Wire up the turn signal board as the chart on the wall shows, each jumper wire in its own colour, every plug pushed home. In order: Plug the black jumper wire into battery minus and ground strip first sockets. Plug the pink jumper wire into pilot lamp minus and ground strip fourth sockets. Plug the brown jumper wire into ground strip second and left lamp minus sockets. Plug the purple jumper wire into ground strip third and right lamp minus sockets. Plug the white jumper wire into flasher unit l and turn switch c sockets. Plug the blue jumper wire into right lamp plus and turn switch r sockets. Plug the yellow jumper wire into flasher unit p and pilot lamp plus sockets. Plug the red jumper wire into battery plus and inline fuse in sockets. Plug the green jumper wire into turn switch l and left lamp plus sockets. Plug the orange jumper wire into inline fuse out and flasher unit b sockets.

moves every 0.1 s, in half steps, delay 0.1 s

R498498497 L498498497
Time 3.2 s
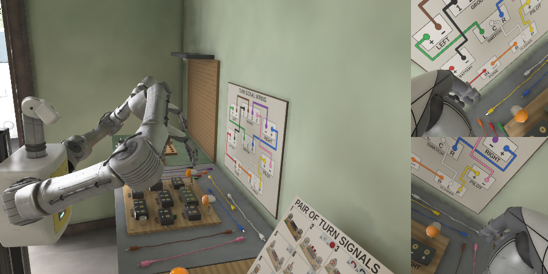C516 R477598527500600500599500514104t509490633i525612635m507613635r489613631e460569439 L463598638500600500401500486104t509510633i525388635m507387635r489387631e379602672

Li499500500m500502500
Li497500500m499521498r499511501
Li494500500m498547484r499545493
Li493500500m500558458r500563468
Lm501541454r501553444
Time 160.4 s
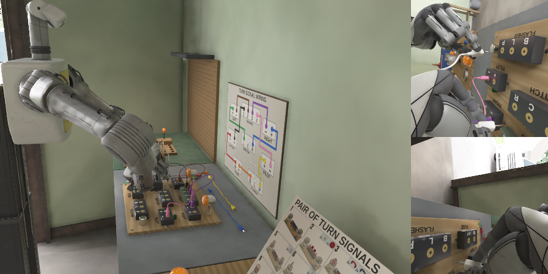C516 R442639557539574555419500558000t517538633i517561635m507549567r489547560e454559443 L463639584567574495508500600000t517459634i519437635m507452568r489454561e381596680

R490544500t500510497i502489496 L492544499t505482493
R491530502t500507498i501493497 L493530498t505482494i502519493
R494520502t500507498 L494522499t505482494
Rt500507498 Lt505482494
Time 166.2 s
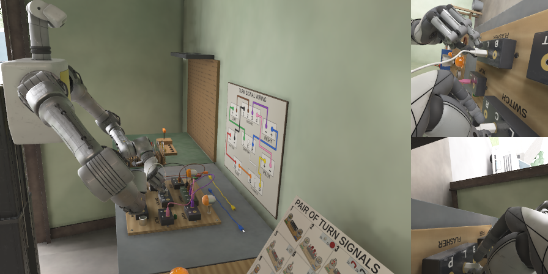C516 R437651552536575556419495558009t516532634i517567634m507549569r489546562e441573436 L458650584567574492508504600008t516466634i516431635m507452570r489454561e373601679

R479450468i499510501m500498508r500497507 L459452505i500492500m500501508r500503507
R480458473t499496501r500499506 L465456506t499505500r500501506
R483468480m499501504 L472468503m500500506r500500504
R490480490m499500502 L484482502
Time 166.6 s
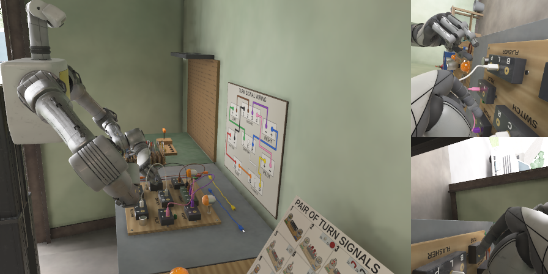C516 R433642546536575556419495558021t514525634i516577635m507547577r489543570e440565430 L451642585567574492508504600020t514475634i516423635m507453578r489457570e369598683

R496492495m500500502r500500501 L493492500r500500501
Rm500500502 Lm500500501r500500501
Rm500500502
hold
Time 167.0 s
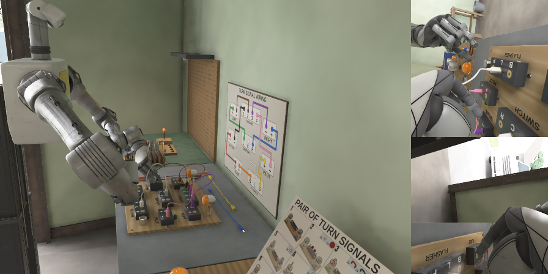C516 R433641546536575556419495558021t514525634i516577635m507547580r489543571e439564429 L450641585567574492508504600021t514475634i516423635m507453580r489457571e369598684

hold
hold
L496500501
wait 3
L493492500
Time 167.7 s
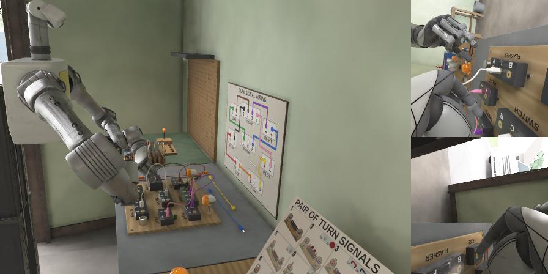C516 R433641546536575556419495558021t514525634i516577635m507547580r489543571e439564429 L450641585567574492508504600021t514475634i516423635m507453580r489457571e368598684

R498498501 L487484502
R498494501498502501500 L482476503500502500500
R498490501497504502500 L479466505
R500480503492506506500 L480458507500504500500
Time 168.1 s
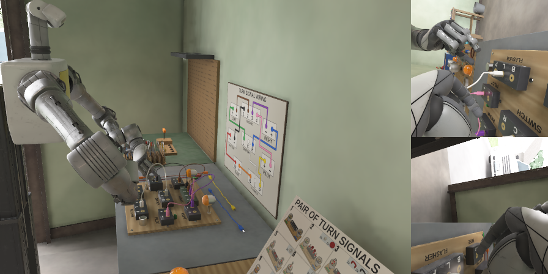C516 R433640546536576555420495559021t514525634i516577635m507547580r489543571e441562430 L447636586566574491509504600021t514475634i516423635m507453580r489457571e368595686

R502472506487508509500 L485454506500506500500
R503460508481512514500 L496456508500508500500
R506452508479516518500 L504458509500510500500
R508444507477520522500 L511458512500510500500
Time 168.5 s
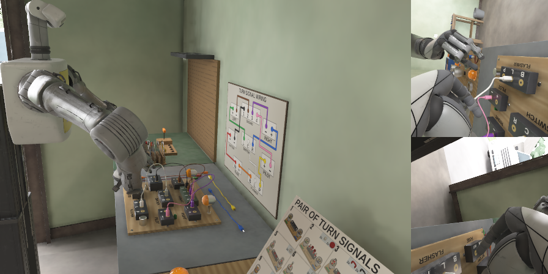C516 R434633546532584543426495567021t514525634i516577635m507547580r489543571e455544441 L446627587566574488514504599021t514475634i516423635m507453580r489457571e371587691

R506442505475520523500 L512458509500512497500
R506442505475520523500 L513460508500512497500
R509444506478520524500 L514462509500512500500e532442516
R514450512481522524500 L516462508500512500500e532438516
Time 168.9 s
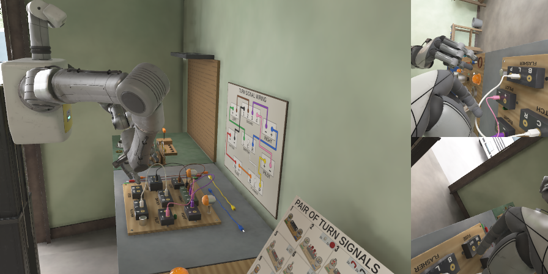C516 R436622547522595524438495578021t514525634i516577635m507547580r489543571e463521453 L449619589566573483522503597021t514475634i516423635m507453580r489457571e377575695

R522458516482524523500 L519466509500510500500e534436512
R532470524484526522500 L522474509502510499500
R542482534487530519500 L524482512502510499500
R554498543492532516500 L527488513500510500500
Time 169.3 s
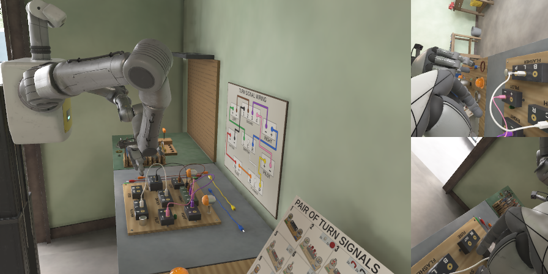C516 R442616551508599509454496589021t514525634i516577635m507547580r489543571e465511462 L454614591565573478530502595021t514475634i516423635m507453580r489457571e383563697

R563508548494534512500 L528492514500510500500
R568512549494536512500 L531496515500510500500
R569514551495538511500 L531496515500510500500
R571516552498538511500 L531496515502510499500
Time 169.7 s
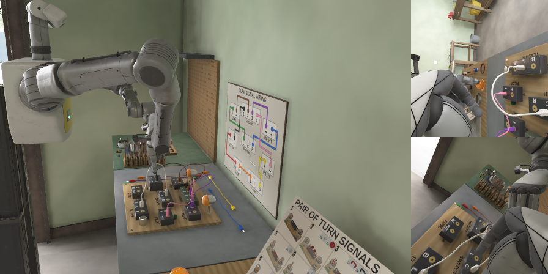C516 R456618561500600503479497598021t514525634i516577635m507547580r489543571e469512470 L461613594563573473536503593021t514475634i516423635m507453580r489457571e390550697

R569516551498538511500 L529496513502510499500
R569516551501536512500 L529496513502508499500
R569516551501536512500 L529496513500508500500
R569516551501538512500 L528498514501510502500
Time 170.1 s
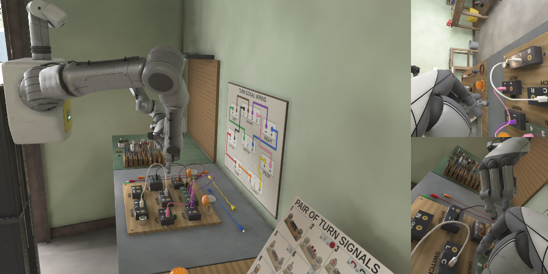C516 R470622572490599503506497600021t514525634i516577635m507547580r489543571e472517478 L468612597562572470542502591021t514475634i516423635m507453580r489457571e396540695

R569516551503538510500 L529494513500510500500
R568518549503538510500 L528496511502510499500
R568516549503536510500 L528496511502510499500
R570516548505538511500 L529496513500510500500
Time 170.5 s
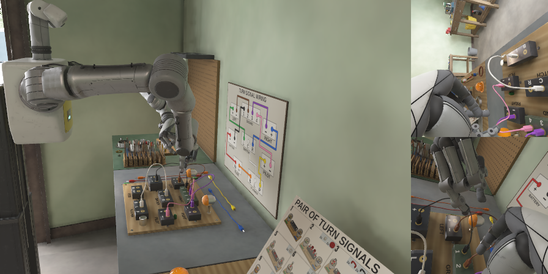C516 R485625583482598508532498595021t514525634i516577635m507547580r489543571e474522487 L474612600560572465549501587021t514475634i516423635m507453580r489457571e398544694

R570518548507538510500 L529496513500508500500e516520488
R569518546507538510500 L529496513500508500500e519514486
R567516548507538510500 L529496513502508499500
R567516548507538510500 L529496513502510499500
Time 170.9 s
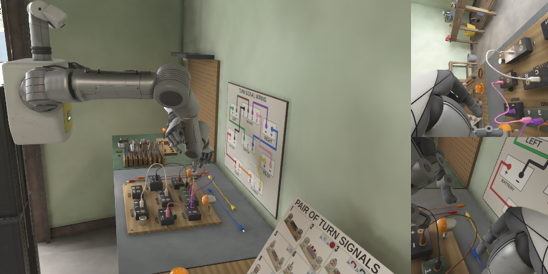C516 R500628593477596517556499583021t514525634i516577635m507547580r489543571e476530495 L481611603558572461555501584021t514475634i516423635m507453580r489457571e400548692

R565522544509538508500 L531496515502510499500
R558528539510536507500 L532494514499510498500
R550536531512536509500t501503500i500498500 L532492514499508498500
R535546521512536509500t501506500i500495500 L532490514502510499500
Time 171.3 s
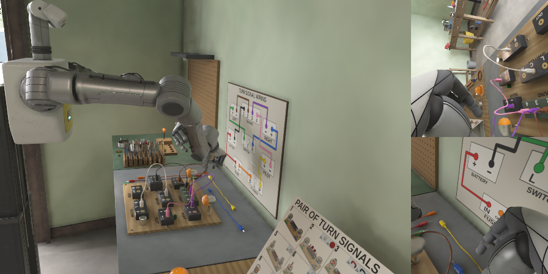C516 R512634603475592530576499565021t514525634i516577635m507547580r489543571e476540502 L488610606555571457561501580021t514475634i516423635m507453580r489457571e404551689

R524558512514536509500t501506500e486602501 L535486514502510499500
R511570502516536508500t501505500i500495500e478622487 L535482514502512499500
R502578496518534507500t500502499e467634479 L535482514502510499500
R498572491516530505500t501508498i501491498m500500499r500500499e461628481 L529484513502510499500
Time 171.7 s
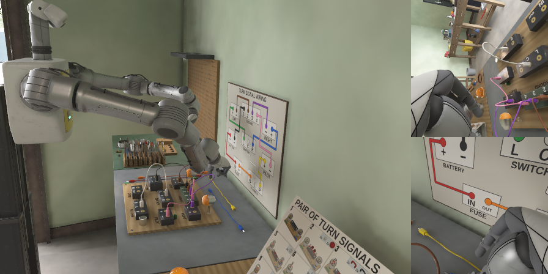C516 R516647606478587545589500545011t515532634i516571636m507547580r489543571e472562500 L495608610552571453567500574021t514475634i516423635m507453580r489457571e410552684

R498560491514524505500t500501500i500498500m500500501r500500501e459606485 L524484509502508499500
R495544494510518503500t500505499i500494499m500500499r500500499 L516488508500506500500
R494530495507512502500t499497501i499502501m500500501r500500501 L508494504
R498512497 L503496500
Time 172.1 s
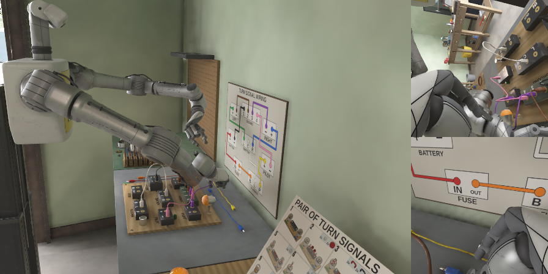C516 R516657605481582554595500532005t516536633i517566635m507547579r489543571e466578497 L499606612550571450570501571021t514475634i516423635m507453580r489457571e413552681

R499502498502502499500 L500496500502500499500
hold
R496500498t500499500
L498498497
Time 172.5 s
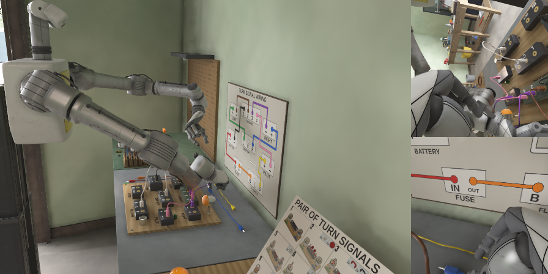C516 R516657605482582554595500531009t516533634i516569636m507547580r489543572e465579497 L500605612550571451570500571021t514475634i516423635m507453580r489457571e414551680

hold
hold
R498496497 L498496497
hold
hold
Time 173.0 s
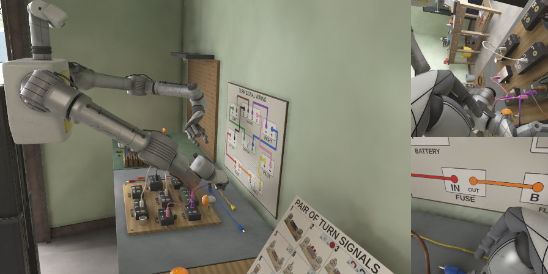C516 R516657605482582554595500531009t516532634i516569636m507547580r489543572e465579497 L500605611550571451570500571021t514475634i516423635m507453580r489457571e414551680

hold
R493504508
R489510518
R485518531
R486522538
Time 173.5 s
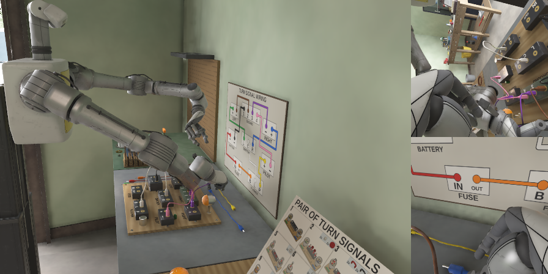C516 R515659608482582554595500531009t516532634i516569636m507547580r489543572e464582501 L500605611550571451570500571021t514475634i516423635m507453580r489457571e414551680

R483526535
R488524524t500502500i500498500
R493518510t501505500i501495500 L498498497
R497510502i501494500
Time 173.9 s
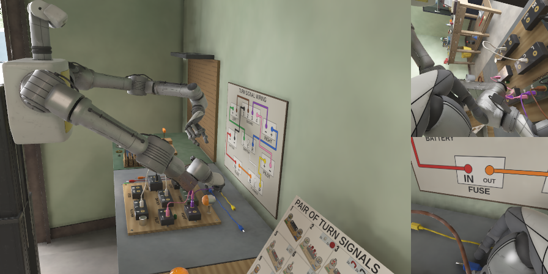C516 R512665614482582554595500532007t516534634i517567636m507547580r489543572e460587507 L500605612550571451570500571021t514475634i516423635m507453580r489457571e414551680

R497504500t501504500i501494500
Rt501504500i501494500
Rt501504500i500496500
Rt501506498i501493497m500500499r500500499
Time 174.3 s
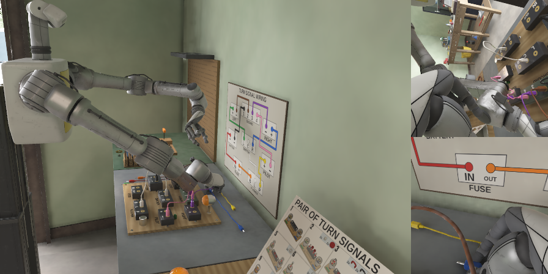C516 R512665614482582554595500531002t516536635i517562636m507547580r489543572e460587508 L500605611550571451570500571021t514475634i516423635m507453580r489457571e414551680

Rt501514495i502486494m500500497r500500497
R499494498t502520492i503481491m500500496
R499484496t502520493i503482493r500500497 L499498498
R501468492t502517494i503485494m500500497r500500497
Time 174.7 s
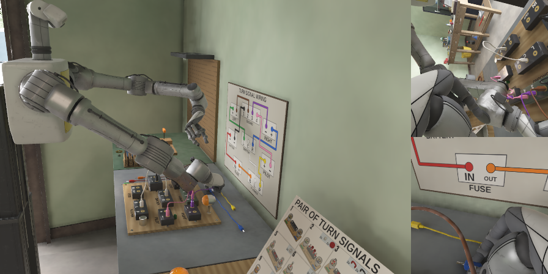C516 R512664614482582554595500531000t516538634i517560635m507547577r489543569e461586507 L500605611550571451570500571021t514475634i516423635m507453580r489457571e414551680

R502454486t501511497i502490497m500500497r500500497 L496498495
R503440478500496500500t500508498i501492498m500500497r500500497e533442478 L496498488499498498500
R506434468500490500500t501508498i501492497m500500497r500501497 L496498481500494500500t500499500
R511428455500484500500t500509497i501490496m500500497r500501497 L496500471500490500500t501496500i500504500e505496496
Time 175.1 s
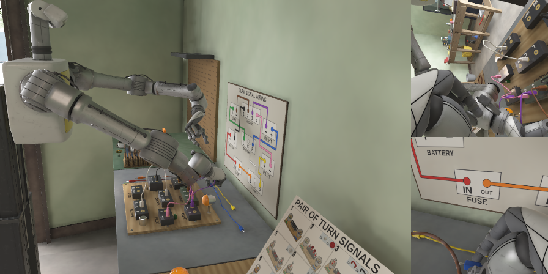C516 R514653610481582554594499534001t516537634i517561636m507547573r489544565e467576500 L500605610551571451569500572021t514475634i516423635m507453580r489457571e413552680

R513428443501480502500t501512496i502488495m500500497r500501497 L496502461500486500500
R518428430501474502500t501514495i502487495m500500497 L497504448500482500500t501497500
R518428420500468503500t501516495i502485495m500500497r500501498 L494504438500480500500t499500500i500501500
R519428414498466501500t502518494i503483494m500501497 L493506433499478498500t500494499i500506499m500500499r500500499e510492493
